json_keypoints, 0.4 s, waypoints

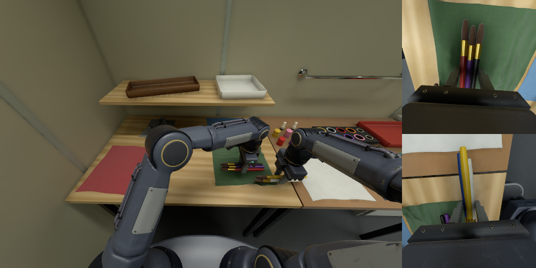R 346 -328 42, 0 0 -100, -100 0 0, 28. L 414 -191 26, 0 1 -100, 100 0 0, 43. Base. Head 0 42. Camera 56 -2 549, 74 0 -67, 0 -100 0
{"right": {"points": [345.9, -327.9, 161.7, 370.3, -327.9, 41.7, 321.9, -328.1, 41.6]}, "left": {"points": [414.6, -192.4, 145.6, 445.6, -191.6, 25.5, 382.9, -191.4, 25.7]}, "base": [0.0, 0.0, 0.000], "head": [-0.001, 0.735]}

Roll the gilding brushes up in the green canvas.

{"right": {"points": [345.8, -327.8, 162.1, 369.4, -327.9, 42.1, 322.7, -328.1, 42.0]}, "left": {"points": [414.7, -195.7, 142.3, 444.5, -195.1, 22.2, 384.4, -194.9, 22.3]}, "head": [-0.001, 0.736]}
